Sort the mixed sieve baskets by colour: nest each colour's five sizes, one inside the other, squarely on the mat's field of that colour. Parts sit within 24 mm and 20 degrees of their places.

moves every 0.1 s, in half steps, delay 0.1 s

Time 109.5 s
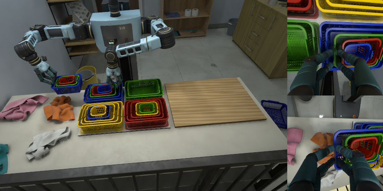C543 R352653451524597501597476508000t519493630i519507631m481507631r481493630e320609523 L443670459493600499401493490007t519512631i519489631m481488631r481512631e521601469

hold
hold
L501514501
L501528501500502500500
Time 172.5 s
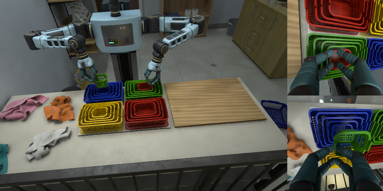C543 R412652450514597480599488509000t519493632i519507631m481505630r481494630e332605486 L499667458472593477405469489006t519512631i519489631m481489631r481511631e573606520

L503522509500494500500
L503526509
L498522507
L491514503
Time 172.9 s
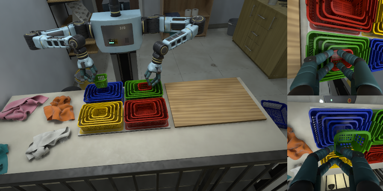C543 R412651450514597480599488509000t519493632i519507631m481505630r481494630e332605486 L500670459473593476406469487006t519512631i519489631m481489631r481511631e573607520

L482508501
L473502498
L470500498
L477496499
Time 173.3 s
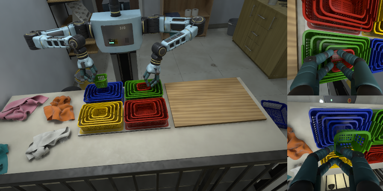C543 R412651450514597480599488509000t519493632i519507631m481505630r481494630e332605486 L497671459473593476406469486006t519512631i519489631m481489631r481511631e573607518

L487492501e495488486
L496488501500500489500
L501486501504500477500
L503486503504500469500
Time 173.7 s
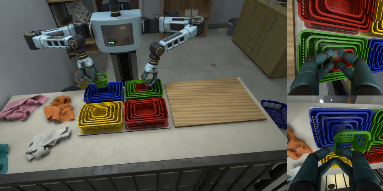C543 R412651450514597480599488509000t519493632i519507631m481505630r481494630e332605486 L495670459475594476405472486006t519512631i519489631m481489631r481511631e572605514

R499500501 L504486502505500465500
L501486501504500466500
L503488503504500469500
L501490501502500479500
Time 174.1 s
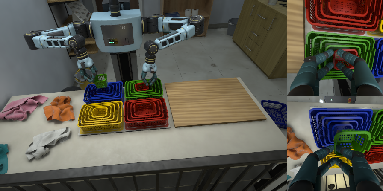C543 R412652450514597480599488509000t519493632i519507631m481505630r481494630e332605486 L496668459492597479402489486006t519512631i519489631m481489631r481511631e568601506

L501494501
hold
hold
hold
